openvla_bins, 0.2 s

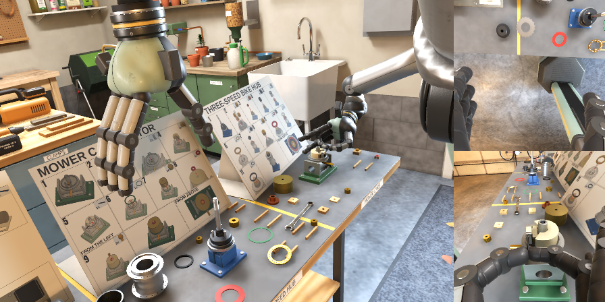R 312 -6 1113, -56 61 -57, -79 -17 59, 0, tips 0 -9 129, 23 87 141, 0 5 131, -23 77 145. L -80 5 464, 11 92 38, 68 -35 65, 126, tips 0 76 145, 23 -74 147, 0 -74 147, -23 -74 147. Base. Camera 535, -11 -92 -39

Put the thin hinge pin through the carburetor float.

127 129 127 128 128 128 0 128 128 128 128 128 128 128 128 128 128 128 128 128 128 128 128 128 128 255 128 128 128 128 128 128 128 128 128 128 128 128 128 128 128
